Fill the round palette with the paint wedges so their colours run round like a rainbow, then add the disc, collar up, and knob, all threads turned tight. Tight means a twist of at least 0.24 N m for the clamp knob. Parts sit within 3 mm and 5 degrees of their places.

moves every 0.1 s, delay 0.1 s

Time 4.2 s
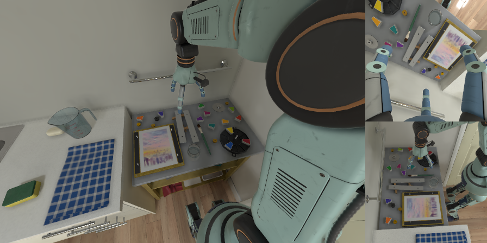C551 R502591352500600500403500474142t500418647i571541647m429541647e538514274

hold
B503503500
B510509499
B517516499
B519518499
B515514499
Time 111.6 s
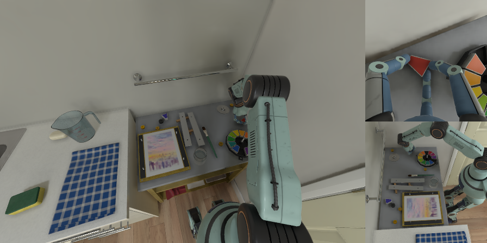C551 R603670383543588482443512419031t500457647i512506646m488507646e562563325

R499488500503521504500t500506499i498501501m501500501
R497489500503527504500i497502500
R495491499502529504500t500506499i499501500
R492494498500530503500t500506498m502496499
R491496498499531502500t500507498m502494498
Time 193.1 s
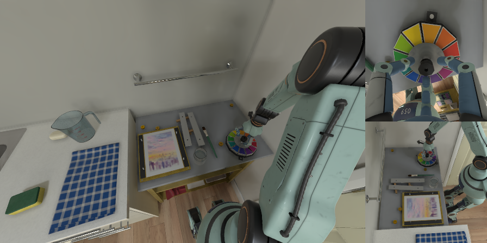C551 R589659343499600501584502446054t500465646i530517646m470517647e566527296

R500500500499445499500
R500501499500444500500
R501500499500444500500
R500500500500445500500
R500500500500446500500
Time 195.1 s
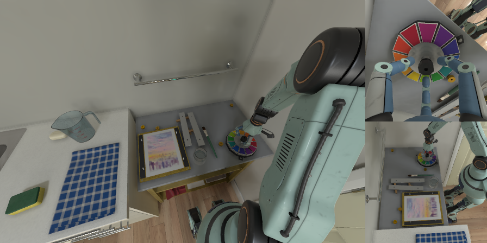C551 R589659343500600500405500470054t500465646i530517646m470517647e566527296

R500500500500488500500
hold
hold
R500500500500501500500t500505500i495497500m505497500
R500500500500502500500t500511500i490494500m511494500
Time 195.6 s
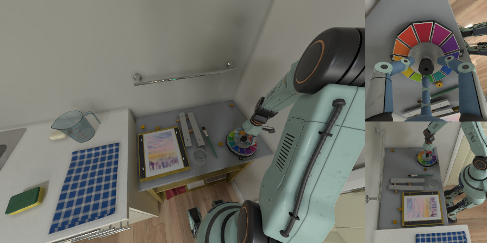C551 R589659343500600500424500435054t500465646i530517646m470517647e566527296

Rt500511500i490494500m511494500
R500500500500502500500t500511500i490494500m510495500
R500500500500502500500t500504499i494497498m506497498
R500500500500503500500t500509496i488493494m512493494
R500500500500505500500t500515493i481489489m519489489
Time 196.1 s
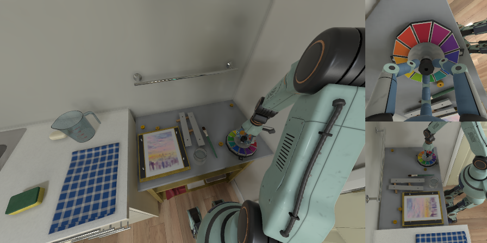C551 R589659343500600500422500438030t500477647i520511647m481511647e566527296

R500500500500507500500t500516492i480489488m520488488
R500500500500513500500t500515493i480489489
R500500500500522500500
R500499500500535500500
R500499500500546500500
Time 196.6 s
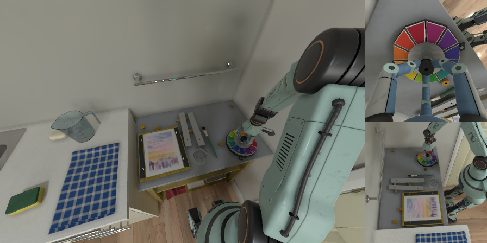C551 R589660343500600500410500456027t500478645i519511646m482510646e566527296

R500499499500551500500
R500499499500552500500
R499500500500552501500
R499500500500551501500
R499499499500553500500
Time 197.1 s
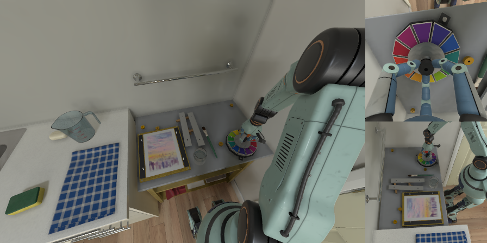C551 R589660343500600500410500545027t500478646i519510646m482510646e565527296

R499499499500553500500
R499500499500552500500
R499499500500552501500
R499499500500552501500m520491489
R499500500500552500500
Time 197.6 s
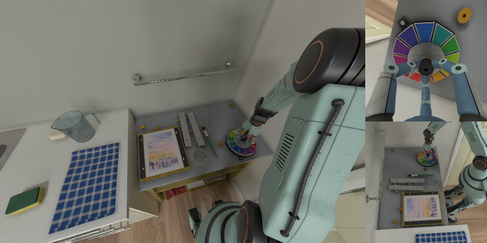C551 R589660343500600500488500599027t500478646i518511646m481509646e565527296

R499499500500552500500
R499499500501552500500
R499500500501553500500
R498499501500553500500
R499499501500552500500
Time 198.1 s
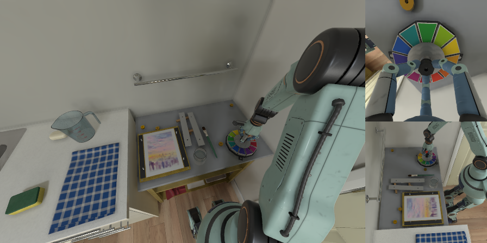C551 R589660343500600500575500566027t500478645i518511646m482510646e565527296

R499500501501551500500i482487489
R499499501501553500500
R499499501500552500500
R499500501500552500500
R500499501501551500500
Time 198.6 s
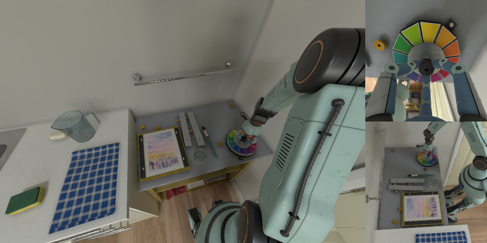C551 R589660343500600499597500474027t500479645i519511646m482511646e565527296

R500499501501553500500
R500499501500552500500
R500499501500553500500
R500499501501552500500
R500499501501552500500
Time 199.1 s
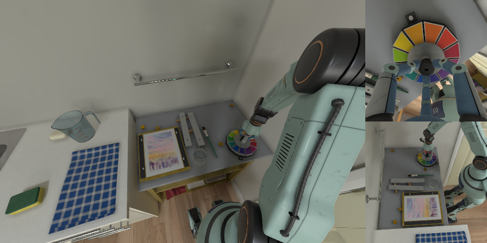C551 R589660343500600499534499406027t500478645i519511646m482511646e565527296

R500499500500548500500
R500499500500530500500
R500499500500511500500
Ri480489489m518489490
hold
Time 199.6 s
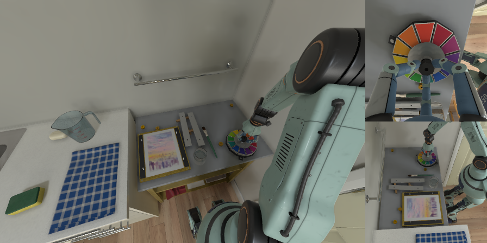C551 R589660343500600500468500405027t500478645i520510646m483511646e565527296

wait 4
R500498500
hold
hold
R500498500500499500500t500507497i489494495m510495495
R500499500500496500500t500499500i499500500m501500500
R500499500500489500500t500498500i502501500m498501500
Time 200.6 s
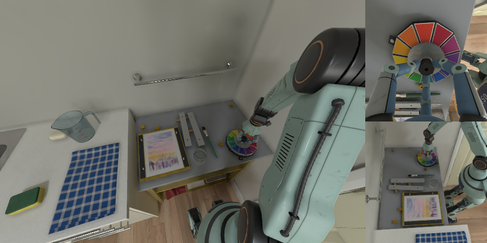C551 R589660343500600500469500405027t500478645i519511646m482510646e565527296

R500499500500481500500t500496500i504502500m497502500
R500499500500466500500t500490500i509504500m490506500
R500500500500453500500t500490501i510505500m489507500
R500500500500447500500i507504500m492505500
R500500500500446500500
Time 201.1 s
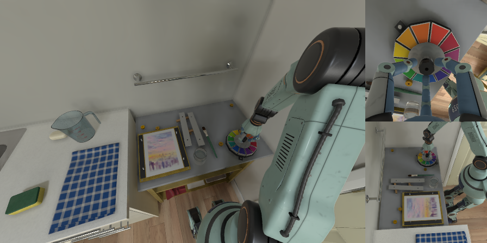C551 R589659343500600500519500402046t500469646i527515646m474515646e565527296

R500500500500444500500
R500500499500444500500
R500500499500445500500
R500500500500444500500
R500500500500445500500
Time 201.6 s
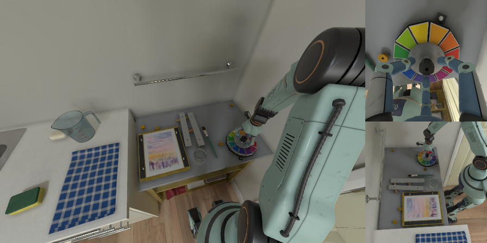C551 R589659343500600500594500465053t500466646i530517646m470517646e565527296

R500500500500444500500
R500500500500444499500
R500500500500444499500
R500500500500446500500
R500500500499445500500
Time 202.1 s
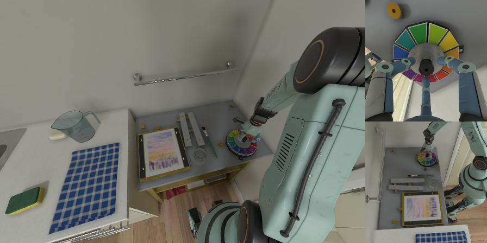C551 R589659343500600500584500554053t500466646i530517646m470517646e565527296

R500500500499445500500
R500500501500444500500
R501500500500445500500
R500500500500446500500
R500500500500445500500
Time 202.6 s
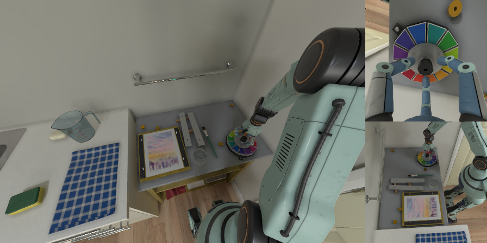C551 R589659343500600500486500599053t500466646i530517646m470517646e566527296

R500500500500446499500
R500500500500446499500
R500500500500445500500
R500500500500446500500
R500500500500446500500
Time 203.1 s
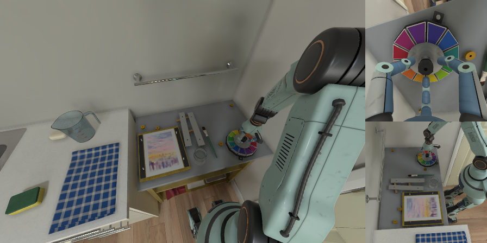C551 R589659343500600500408500539053t500466646i530517646m470517646e566527296

R500500500500445500500
R500500500500449499500
R500500500500468499500
hold
R500500500500498500500
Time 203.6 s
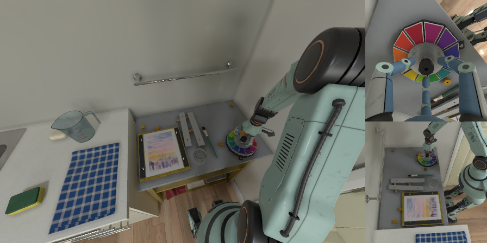C551 R589659343500600500411500454053t500466646i530517646m470517646e565527296

hold
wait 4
R500501500
hold
hold
hold
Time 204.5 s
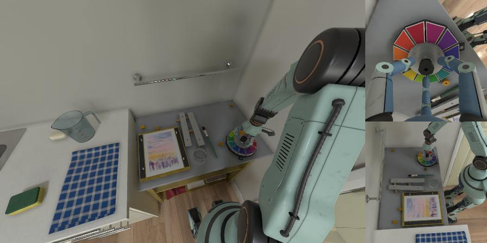C551 R589660343500600500412500452053t500466646i530517646m470517646e565527296

R500500500500501500500t500512500i490495500m509495500
hold
R500500500500502500500t500512500i490494500m510495500
Rt500505500i496497500m508495500
R500500500500502500500t500499499i496497500m504498500
R500500499500503500500t500499499i501500500m504498500
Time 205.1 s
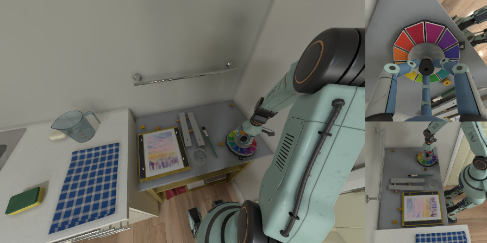C551 R589660343500600500411500454031t500477647i521512647m480512646e565527296

R500500499500505500500t500508497i492495497m506496497
R500500500500507500500t500516495i485492493m514492493
R500500500500513500500t500516494i485492492m514492492
R499500500500522501500
R499500500500536501500t500515493i484490491m516490491
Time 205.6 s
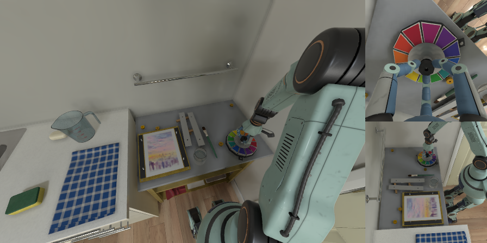C551 R589660343500600500406500467028t500478647i519511646m482511646e565527296

R499500499500547500500t500517492i482489490m517489490
R499500499500553500500t500518492i480488489m519488489
R499500500500555501500
R499500500500554501500m520489489
R499500500500554500500
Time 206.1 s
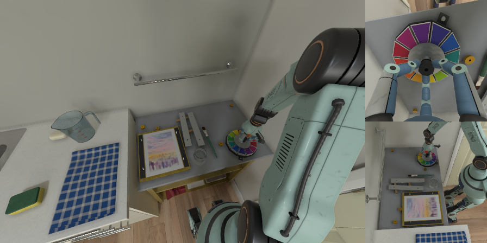C551 R589660343500600500413500549027t500478646i519511646m482510646e565527296

R499500500500555500500
R499500500500554501500
R499500500501555501500
R499500500501554500500
R499500501500554500500
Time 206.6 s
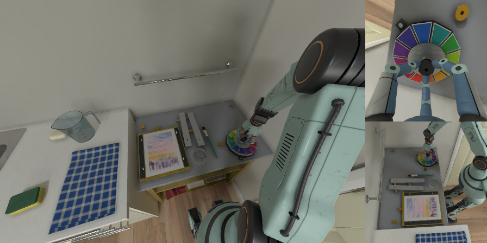C551 R589660343500600500495500600027t500479646i518511646m481510646e565527296

R499500501500555501500
R499500501500554500500i481486489
R499500501501555500500
R499500501501555500500
R500500501500555500500
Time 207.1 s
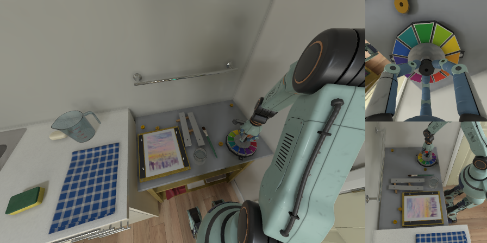C551 R589660343500600500582500558027t500479646i518512646m481510646e565527297

R500500501500554500500
R500500501501554500500
R500500501501554500500
R500500501500554500500
R500500501500554500500
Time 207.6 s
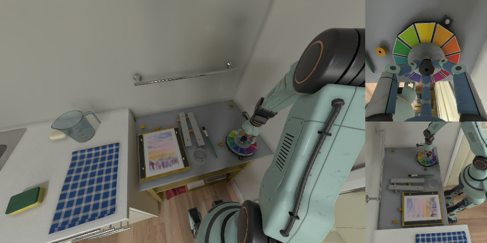C551 R589660343500600500592500461027t500479646i519511646m482510646e566527297

R500500500500554500500
R500500500500554500500
R500500500500554500500
R500500500500554500500
R500500500500550500500
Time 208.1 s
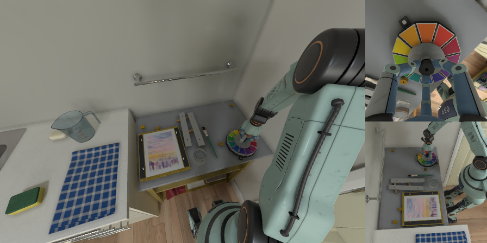C551 R589660343500600500516500401027t500479646i519511646m482511646e566527296

R500500500500531500500
R500500499500511500500
R500500499500502500500t500514494i483488491m517491491
Rt500512495i487490493m514493493
Rt500510496i489492494m511494494
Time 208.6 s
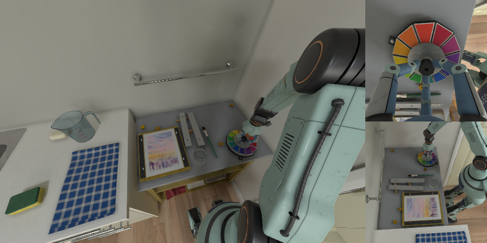C551 R589660343500600500468500405027t500479646i519511646m482510646e566527296

R500500500500498500500t500504499i496497499m504498499
R500500500500496500500t500499500i501501500m499500500
R500500500500489500500t500497500i502501500m497501500
R500500500500480500500t500495500i504502500m496502500
R500500500500466500500t500488500i511506500m490507500
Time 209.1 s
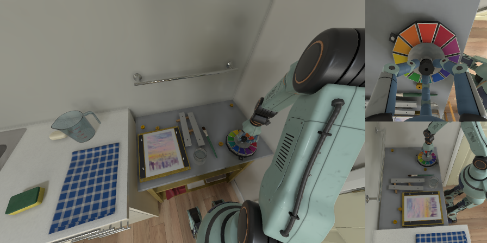C551 R589660343500600500480500402032t500476647i521513646m479511646e566527296

R500500500500453500500t500490500i510505500
R500500500500447500500i506503500
R500500500500446500500m497502500
R500500500500446499500
R500500500500446499500
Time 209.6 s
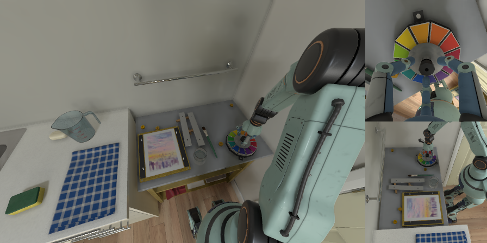C551 R589660343500600500564500424053t500465647i530517647m470517646e566527296

R500500500500445500500
R500500500500444500500
R500500500500446500500
R500500500499445500500
R501500500499445500500
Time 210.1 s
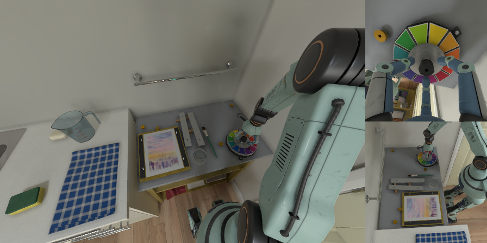C551 R589660343500600500599500515053t500465647i530517647m470517646e566527296

R500500500500445500500
R500500500500446500500
R500500500500446500500
R500500500500446500500
R500500500500445500500
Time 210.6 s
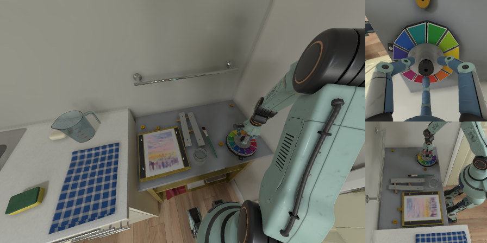C551 R589660343500600500539500592053t500465647i530517647m470517646e566527296

R500500500500445499500
R500500500500445499500
R500500500500446500500
R500500500500445500500
R500500500500444500500
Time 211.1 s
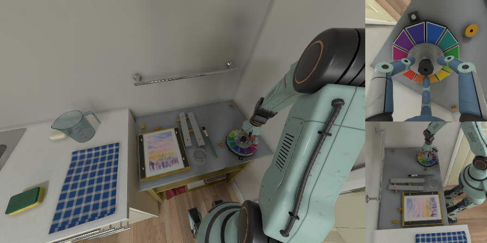C551 R589660343500600500441500581053t500465647i530517647m470517646e566527296

R500500500500445500500
R500500500500445499500
R500500500500445499500
R500500500500445500500
R500500500500449500500
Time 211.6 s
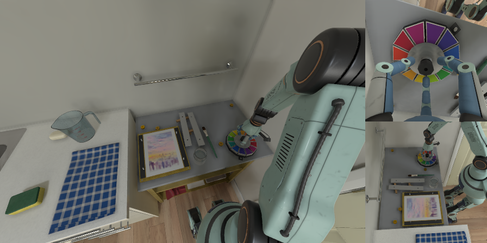C551 R589660343500600500400500492053t500465647i530517647m470517646e566527296

R500500500500468500500
hold
R500500500500498499500
hold
hold
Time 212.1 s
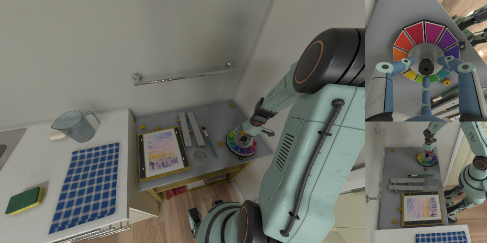C551 R589660343500600500411500455053t500465647i530517647m470517646e566527296

R500500500500501500500t500507500i495497500m505497500
R500500500500502501500t500513500i490494500m510494500
Rt500513500i490494500m510494500
R500500500500502500500t500506500i490495500m510494500
R500500500500503500500t500501500i495498500m504498500
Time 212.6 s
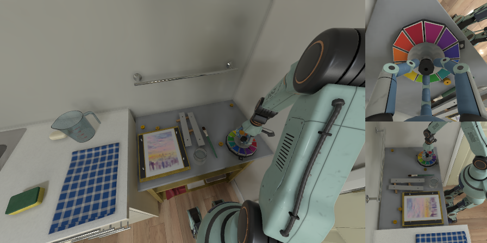C551 R589660343500600500410500456033t500476647i521512647m479512647e566527296

R500500499500503500500t500503499i499499500m501500500
R500500500500504500500t500510496i491495495m507496496
R500501500500507500500t500517493i483491491m516491491
R499501500500514500500t500520491i478488487m521488488
R499500500500522500500m519488489
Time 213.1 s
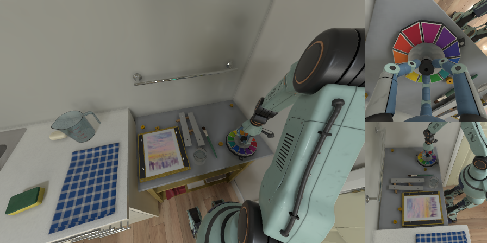C551 R589660343500600500406500466027t500478647i519511646m482511646e566527296

R499500499500536500500m519489489
R499500499500547500500
R499499500500553501500
R499499500500553501500
R499500500500555501500i480487488m520491489
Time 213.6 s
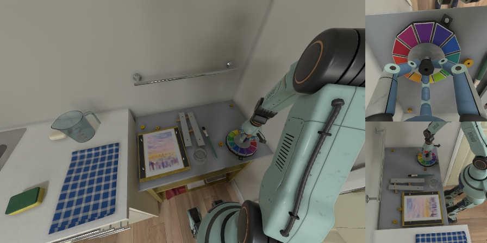C551 R589660343500600500409500541027t500478647i519511646m482509646e565527296

R499500500500555500500
R499499500500555500500
R499499500500553501500
R499500500500554501500
R499500500500555500500
